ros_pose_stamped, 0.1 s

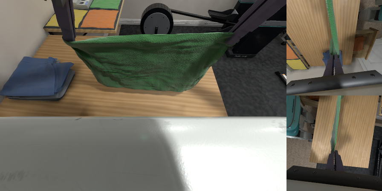R 398 -235 1142, 9 18 -98, 100 -3 8, 4. L 411 199 1143, 9 42 -90, -100 3 -9, 5. Base. Head 0 63. Camera 133 0 1323, 45 0 -89, 0 -100 0
right_pose: {position: {x: 0.3977, y: -0.2348, z: 1.1421}, orientation: {x: -0.712, y: -0.695, z: -0.096, w: 0.034}}
right_gripper: {position: 0.0035}
left_pose: {position: {x: 0.4114, y: 0.1991, z: 1.1426}, orientation: {x: -0.687, y: 0.692, z: 0.121, w: 0.186}}
left_gripper: {position: 0.0051}
base: {forward: 0.0000, left: 0.0000, turn_left: 0.000}
head: {pan: -0.001, tilt: 1.099}

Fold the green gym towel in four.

right_pose: {position: {x: 0.3976, y: -0.2373, z: 1.1420}, orientation: {x: -0.714, y: -0.693, z: -0.093, w: 0.028}}
right_gripper: {position: 0.0034}
left_pose: {position: {x: 0.4108, y: 0.2010, z: 1.1409}, orientation: {x: -0.684, y: 0.695, z: 0.120, w: 0.187}}
left_gripper: {position: 0.0064}
head: {pan: -0.001, tilt: 1.098}
